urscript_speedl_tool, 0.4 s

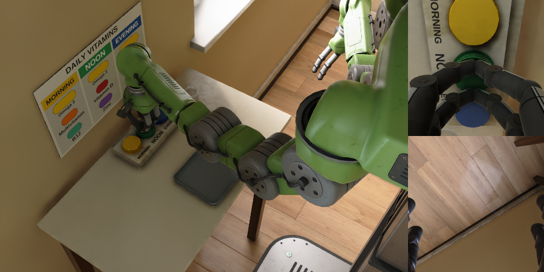R 450 1152 1159, 0 100 0, -93 0 -38, 126, tips 18 -74 147, 18 74 147, -18 74 147, -18 -74 147. L -176 1087 864, -1 100 0, -84 -1 55, 0, tips 18 4 146, 18 -6 146, -18 -7 146, -18 2 145. Base. Camera 1144, 0 80 60, 100 0 0

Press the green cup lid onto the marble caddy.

speedl(in_tool([0.000, 0.000, 0.000, 0.00, 0.00, 0.00]), a=5) # right
rq_move(0) # right
set_thumb([0.000, 0.000, 0.000]) # right
set_index([0.000, 0.000, 0.000]) # right
set_middle([0.000, 0.000, 0.000]) # right
set_ring([0.000, 0.000, 0.000]) # right
speedl(in_tool([0.000, -0.004, 0.001, 0.00, 0.00, 0.00]), a=5) # left
rq_move(255) # left
set_thumb([0.000, 0.046, 0.025]) # left
set_index([0.000, -0.063, 0.038]) # left
set_middle([0.000, -0.063, 0.035]) # left
set_ring([0.000, 0.061, 0.038]) # left
set_base([0.000, 0.000, 0.000])
